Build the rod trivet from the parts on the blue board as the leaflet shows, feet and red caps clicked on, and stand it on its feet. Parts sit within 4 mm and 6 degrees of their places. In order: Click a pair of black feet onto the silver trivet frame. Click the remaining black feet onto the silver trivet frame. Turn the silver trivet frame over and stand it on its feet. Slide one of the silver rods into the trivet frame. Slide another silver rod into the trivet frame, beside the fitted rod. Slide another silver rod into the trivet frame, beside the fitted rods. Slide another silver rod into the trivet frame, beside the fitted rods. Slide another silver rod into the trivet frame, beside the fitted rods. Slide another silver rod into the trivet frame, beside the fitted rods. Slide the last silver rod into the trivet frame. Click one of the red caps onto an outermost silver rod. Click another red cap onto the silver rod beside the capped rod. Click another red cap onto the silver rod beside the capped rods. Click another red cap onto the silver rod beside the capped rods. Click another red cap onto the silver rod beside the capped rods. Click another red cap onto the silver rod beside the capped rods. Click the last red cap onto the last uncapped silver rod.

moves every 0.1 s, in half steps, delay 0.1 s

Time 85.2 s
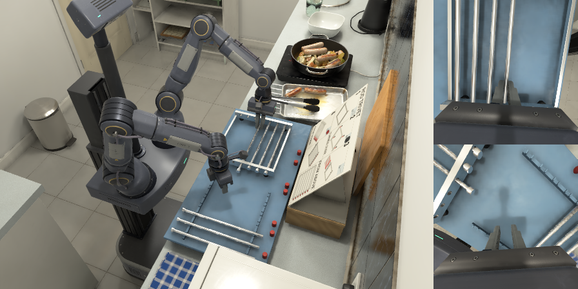C547 R493765440507600502528500404024e421665433 L534771526492598481408500539009e480674572

R471500455500540500500
R471502455500540500500
R469502455500540500500
R471502455500540500500
R471502455500540500500
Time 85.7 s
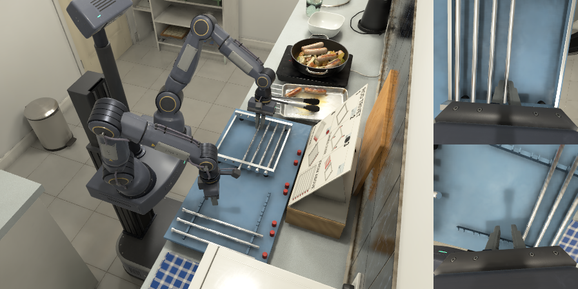C547 R485765428507600500492500400024e415664432 L534771526492598481408500539009e480674572

R470502453500540500500
R474500460500534500500
R479500470498526501500
R486500483498516501500
hold
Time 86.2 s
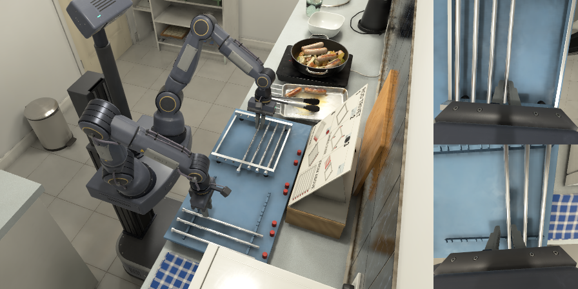C547 R479766418506600497463500407024e411664431 L534771526492598481408500539009e480674572

hold
hold
R519518492 L500498504
R534536484 L503498510
R529542486 L504500511
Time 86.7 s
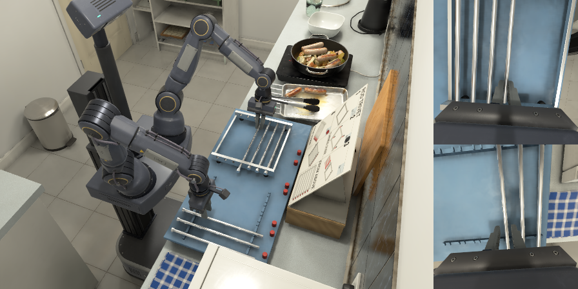C547 R481769417506600497462500408024e417665430 L534770527492598481408500539009e480674572

R513536495499500498476 L502498512
R500520500 L502498512
L501498511
L501498506
hold
